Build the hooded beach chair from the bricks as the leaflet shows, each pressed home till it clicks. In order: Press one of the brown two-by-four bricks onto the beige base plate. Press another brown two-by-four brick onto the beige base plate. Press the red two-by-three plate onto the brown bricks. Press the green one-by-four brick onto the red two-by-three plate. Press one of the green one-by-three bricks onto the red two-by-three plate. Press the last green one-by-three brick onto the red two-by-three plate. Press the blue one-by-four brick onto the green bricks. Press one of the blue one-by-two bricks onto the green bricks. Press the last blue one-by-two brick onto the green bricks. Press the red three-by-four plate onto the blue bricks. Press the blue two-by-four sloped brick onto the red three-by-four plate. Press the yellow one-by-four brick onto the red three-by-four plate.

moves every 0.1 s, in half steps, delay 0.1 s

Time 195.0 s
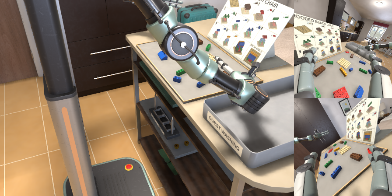C536 R577645493499507600590544498126t500425646i512574647m488574647e516590436 L527624612582507443447474419126t500575645i512426647m488426647e418586605

R497498500 L499498498
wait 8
R494498499499498498500 L498500494t500499500i500501500m500501500
R479510508493490493500 L499512468507508503500t500491500i500509500m500509500
R460522516483482487500 L504528438515516507500t500488500i500512500m500512500
R444532521473476480500 L508538415521522509500t500489500i500511500m500511500
R435538522466470473500 L509546403528524512500t500491500i500511500m500511500
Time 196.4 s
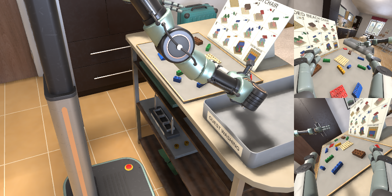C536 R571649496491516598593537503126t500425646i512574647m488574647e514592436 L527629602577514438441478422113t500566646i512436647m488436647e419588603

R433540516462470468500 L509550400535524512500t500493500i500511500m500511500
R437538511460470462500 L514550403543524511500t500494500i500511500m500511500
R442532502456472455500 L521546413547522511500t500494500i500511500m500511500
R455518495455476451500 L526540430551516510500t500494499i500511497m500511497
R470500485457482447500 L531530451555508508500t500493499i500511493m500511493
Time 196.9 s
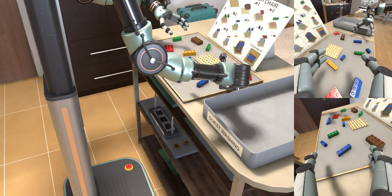C536 R554660499479558579598507520126t500425646i512574647m488574647e495600436 L532643577560545434427499432087t500555646i512451647m488451647e423597589

R482482478460488448500 L535518470555502505500t500492500i500512488m500512488
R492462469460494445500 L539502489556496502500t500491498i500512486m500512486
R501442460461500442500 L543488506556490502500t500491495i500511490m500511490
R507420451463506445500 L541472522552484500500t500491491i500509495m500509495
R511404443466510446500 L539460534550480498500t500490488i500503498m500503498
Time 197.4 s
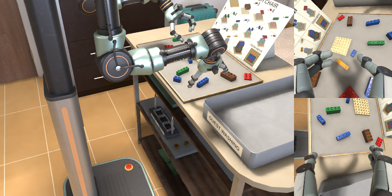C536 R552652490513586550589468531126t500425646i512574647m488574647e471604435 L543645573560573467428530437055t500542643i512470631m488470631e431603571

R510392439469514446500 L530450542549476497500t500489489i500503500m500503500
R504390438473516453500 L523444545544474496500t500490492i500502500m500502500
R500396441478516459500 L513444542534474495500t500493496
R498412450482514468500 L505450538526478496500t500503504i500503499m500503499
R498444470489510481500 L500470524518486497500t500507504i500501500m500501500
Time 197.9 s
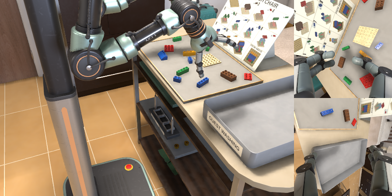C536 R555624473555580523573440532126t500425646i512574647m488574647e452601434 L550631585565575510444556439037t500528629i512474631m488474631e438604556

R498476487 L500488510t500498499
Lt500489495i500503499m500503499
R500500500 Lt500497497i500499500m500499500
Lt500500499i500499500m500499500
R497498500 L497498500t500501500
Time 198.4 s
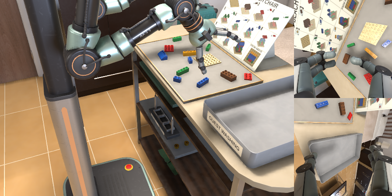C536 R555619470561577519571437532126t500425646i512574647m488574647e449600435 L550629588565574517447560440033t500526629i512476630m488476630e439604553

hold
R494496499 L496496501t500499500
hold
hold
hold
B501499495
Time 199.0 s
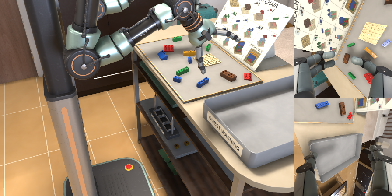C536 R555619470561577519571437532126t500425646i512574647m488574647e448600434 L550629588565574517447560440035t500527629i512475630m488475630e439604553

B502496485
L498498497 B503493471
B505490458
R499500496 B507486447
B507484438
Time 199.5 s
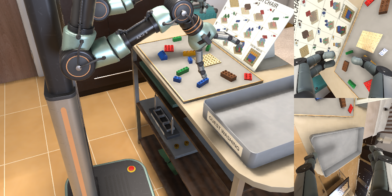C536 R554618459562577514573437526126t500425646i512574647m488574647e446600432 L559629577566574511442560444035t500527629i512475630m488475630e446604550

B508483431
B508482427
B508481427
B508482428
B507483434
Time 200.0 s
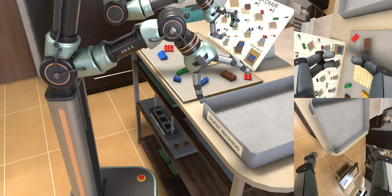C536 R547619421563577497577437506126t500425646i512574647m488574647e435600424 L583629533567574494430560461035t500527629i512475630m488475630e466604537

B506485442
L497498502500500500500 B506488452
B505491461
B503494474
B501497488
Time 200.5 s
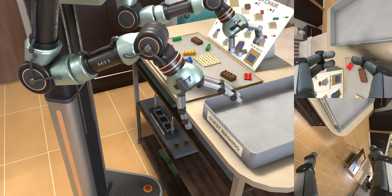C536 R534619393561577485577437490126t500425646i512574647m488574647e425600419 L592629495564574481423560477035t500527629i512475630m488475630e479604524

hold
hold
hold
hold
R499500498
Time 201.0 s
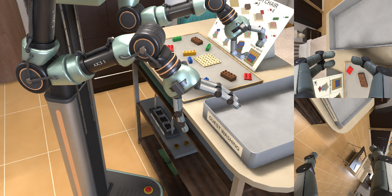C536 R533618391561577483577437489126t500425646i512574647m488574647e424600419 L592629492564574479423560478035t500527629i512475630m488475630e480604522

hold
L498498501
hold
hold
L495502513500498503500
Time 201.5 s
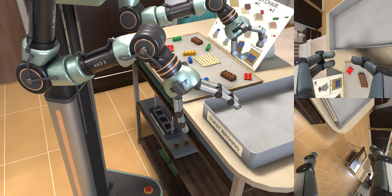C536 R533619390561577483577437489126t500425646i512574647m488574647e424600419 L593629492564574479423560478035t500527629i512475630m488475630e480604522

L491506529500498507500
L484512553501496512500
L479516577499494513500
L474522597499494513500
L471524607499494516500
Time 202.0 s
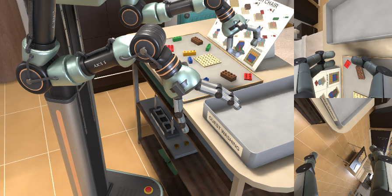C536 R533619390561577483577437489126t500425646i512574647m488574647e424600418 L590632503558579481419554476035t500527629i512475630m488475630e482604537

L471526610500494517500
L469526611501494519500
L469526608501492519500
L469526608502490520500
L472526609502490520500
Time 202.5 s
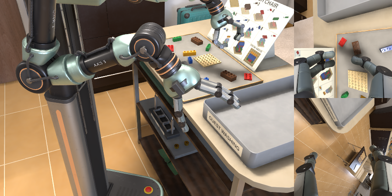C536 R533619391561577483577437489126t500425646i512574647m488574647e424600418 L582640533546588485413540471035t500527629i512475630m488475630e483589575

L470526613502492520500
L469524608504492519500
L471524607504490519500
L471526610504490519500
L469526608504490519500
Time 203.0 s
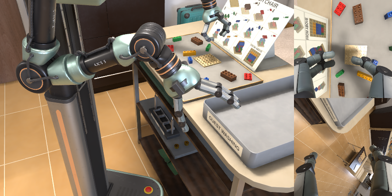C536 R533619391561577483577437489126t500425646i512574647m488574647e424600418 L574647563529595490410524463035t500527629i512475630m488475630e487565597

L468526609504490519500
L469526608506492518500
L471526604504492516500
L472524599504492516500
L475520585506492515500
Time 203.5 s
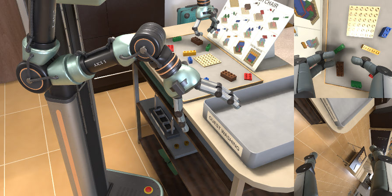C536 R533619391561577483577437489126t500425646i512574647m488574647e424600418 L566655594513599495411509456035t500527629i512475630m488475630e490556602

L478518572507494513500
L484516556505494511500
L487516544504494509500
L491514526
L494512509
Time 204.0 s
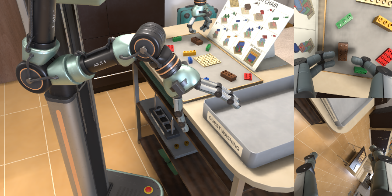C536 R533619391561577483577437489126t500425646i512574647m488574647e424600418 L560661613501600499413500451035t500527629i512475630m488475630e492563598

L497506502501500502500
hold
hold
hold
hold
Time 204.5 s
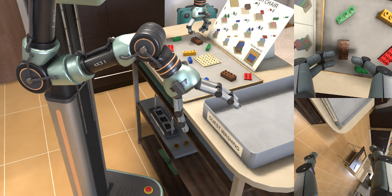C536 R533619391561577483577437489126t500425646i512574647m488574647e424600418 L560663614500600500413500450035t500527629i512475630m488475630e493565596

hold
hold
L498496497
hold
hold
L499498498
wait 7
L499512498
L499528498
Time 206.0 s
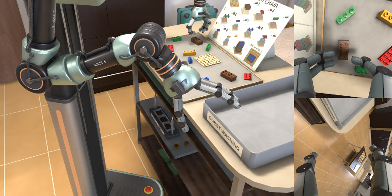C536 R533619391561577483577437489126t500425646i512574647m488574647e424600418 L560663614500600500413500450035t500527629i512475630m488475630e493565596

L499534498
L499532498
L499524498
L498518497
hold
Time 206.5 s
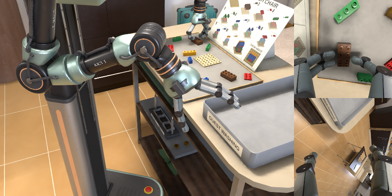C536 R533619391561577483577437489126t500425646i512574647m488574647e424600418 L560672614500600500413499450035t500527629i512475630m488475630e496573590

L497500500
hold
hold
Lt500496500i500504500m500504500
Lt500495500i500505500m500505500
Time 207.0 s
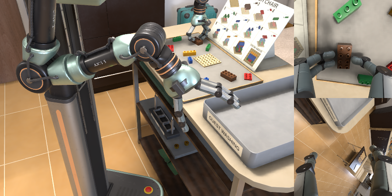C536 R533619391561577483577437489126t500425646i512574647m488574647e424600419 L560673614500600500413500450035t500527629i512475630m488475630e496574589

hold
Lt500497500i500505500m500505500
Lt500498500i500505500m500505500
Lt500502500i500500501m500500501
Lt500499498i500502499m500502499
Lt500496497i500503498m500503498
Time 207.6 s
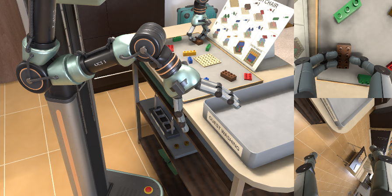C536 R533619391561577483577437489126t500425646i512574647m488574647e424600419 L560673614500600500413500450026t500523629i512480631m488480631e496574589

L496496498t500498499i500502499m500502499
L496488498t500496499i500503499m500504499
L498476497t500495499i500504499
L499464486t500495498
L499460468t500494497i500505498m500505498
L501472436500504500500t500493497i500506498m500506498
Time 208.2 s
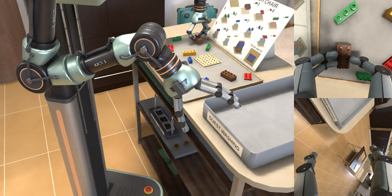C536 R533619391561577483577437489126t500425646i512574647m488574647e424600418 L560669613500600500413500450025t500523630i512481631m488481631e494571592

L501490408
L501500391500504500500t500492496i500507497m500507497
L503500387500506500500
L504500389499506498500
L504500396499506498500t500491496
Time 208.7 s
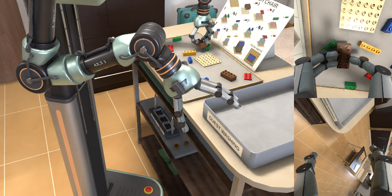C536 R533619391561577483577437489126t500425646i512574647m488574647e424600418 L561666589500600501411500454025t500523630i512481631m488481631e489573591

L502498410498506501500
L501498423498506501500
L500502438500506500500
L501506453
L499510471500502500500
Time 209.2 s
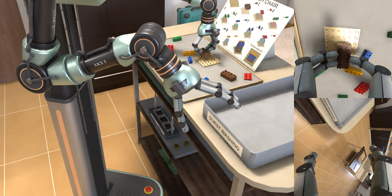C536 R533619391561577483577437489126t500425646i512574647m488574647e424600419 L562666565500600500409500459025t500523630i512481631m488481631e487585580

L497512485500502500500
hold
hold
hold
hold
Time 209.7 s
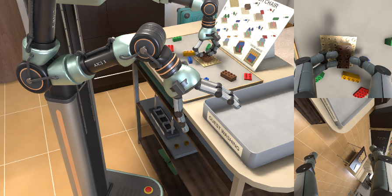C536 R533619391561577483577437489126t500425646i512574647m488574647e424600419 L562669561500600500408500460025t500523630i512481631m488481631e487588576

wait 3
L497500500
L498502501
L497504500
L497504500
L497504500
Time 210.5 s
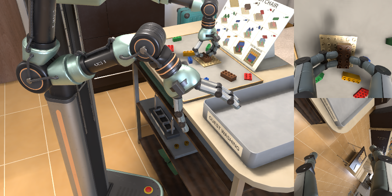C536 R533619391561577483577437489126t500425646i512574647m488574647e424600419 L562670562500600500408500460025t500523630i512481631m488481631e487588576

L499504498
L499508498
L499512498
L499518498
L499522498
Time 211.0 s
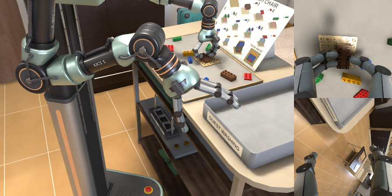C536 R532618390561577483577437489126t500425646i512574647m488574647e424600419 L562671562500600500408500460025t500523630i512481630m488481630e488589575

L498526501
L498526501
L500526500
L497522500
L497510500
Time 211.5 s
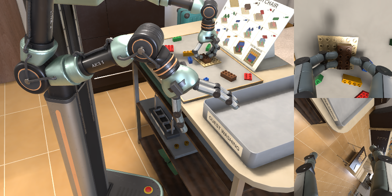C536 R532618390561577483577437489126t500425646i512574647m488574647e424600419 L562672562501600500408501460026t500524628i512481629m488481629e488590574

L497498500
L497498500
L497498500
hold
hold
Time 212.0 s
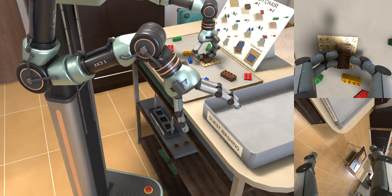C536 R533619391561577483577437489126t500425646i512574647m488574647e424600419 L562671562500600500408500460025t500523630i512481630m488481630e487589575

Lt500493497i500506498m500506498
L499500498t500498499i500502499m500502499
Lt500501500i500499500m500499500
Lt500503500i500498500m500498500
Lt500504500i500496500m500496500
Lt500505500i500495500m500495500
Lt500510502i500487502m500487502
Lt500512508i500481513m500481513
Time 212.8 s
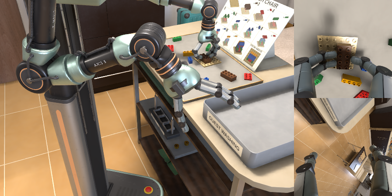C536 R533619391561577483577437489126t500425646i512574647m488574647e424600419 L562672561500600500408500460032t500527630i512478631m488478631e487589574

Lt500513512
hold
Lt500504505
Li500498501m500497501
L498502501t500502501i500498501
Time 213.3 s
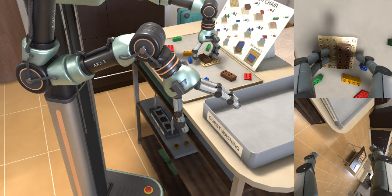C536 R533618390561577483577437489126t500425646i512574647m488574647e424600419 L562671561500600500408500460064t500542642i512460643m488460643e487589575

Lt500500499i500497501m500497501
L498500501t500501500
L498494501m500497501
L498484501
L499466496500502500500m500500499
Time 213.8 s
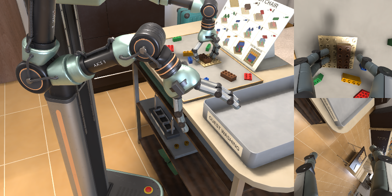C536 R533619391561577483577437489126t500425646i512574647m488574647e424600419 L562671561500600500408500460068t500543642i512458644m488458644e487589575

L504456485500508500500i500501500
L519466462500526500500m500501500
L534482434500544500500i500501499m500501500
L543494415500560500500
L546496410500572500500
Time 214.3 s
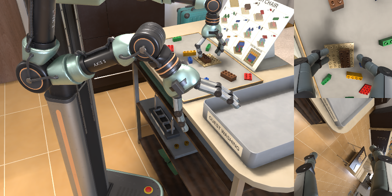C536 R533618391561577483577437489126t500425646i512574647m488574647e424600419 L566663554500600500402500478068t500543643i512458644m488458643e490591571

L546496413500582500500
L540496422500584500500
L532498435500582500500
L528498443502578499500
L522502455502568499500
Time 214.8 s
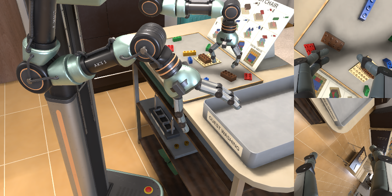C536 R533619390561577483577437489126t500425646i512574647m488574647e424600419 L578663532500600500413500549067t500543643i512459643m488458643e501599548

L517504466500554500500
L510508480500534500500
L503510490499516498500
L499506498
hold
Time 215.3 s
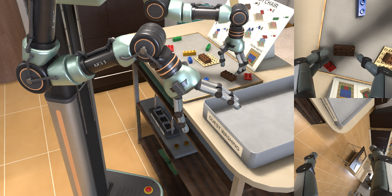C536 R533619390561577483577437489126t500425646i512574647m488574647e424600419 L583665524500600500442500581067t500543643i512458643m488458643e505599540

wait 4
L497498500
hold
hold
hold
L497510502
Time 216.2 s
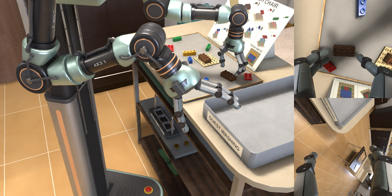C536 R533619390561577483577437489126t500425646i512574647m488574647e424600419 L583665524500600500441500581067t500543643i512458643m488458643e505599540

L495522504500502500500
L494526502
L497522500
L498518501
L500512500
